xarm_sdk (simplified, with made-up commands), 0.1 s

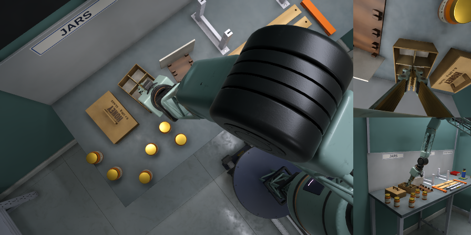R 840 317 77, 49 11 -86, -22 98 0, 1. Camera 577 350 1104, 8 -6 -99, -61 -80 0
arm.set_servo_cartesian([840.4, 317.4, 76.5, 179.9, 30.4, -167.4])
arm.set_gripper_position(5)

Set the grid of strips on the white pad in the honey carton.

arm.set_servo_cartesian([839.8, 316.7, 76.6, 179.9, 30.4, -167.4])
arm.set_gripper_position(78)
